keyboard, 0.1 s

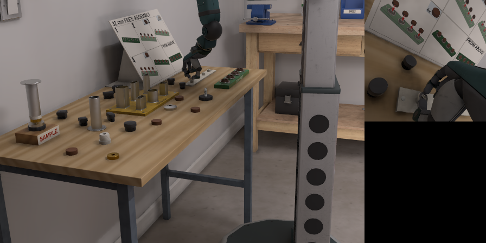R 21 485 1982, 0 100 1, -60 -1 80, 6, tips 18 32 107, 18 61 108, 6 44 65. Base. Camera 504, -1 32 95, 100 4 0

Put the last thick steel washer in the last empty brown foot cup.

> d6 r11 s3 e1 x6
